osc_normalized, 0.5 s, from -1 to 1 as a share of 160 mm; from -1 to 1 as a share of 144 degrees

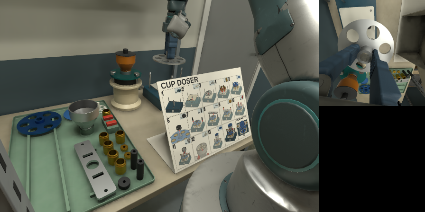R 655 -225 270, -1 0 -100, -94 33 1, 33. Base. Camera 1 275 483, 70 -50 -50, -54 -84 8

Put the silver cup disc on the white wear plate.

[0.265, -0.381, -0.391, -0.001, 0.000, -0.032, 0.99, 0.000, 0.000, 0.000]
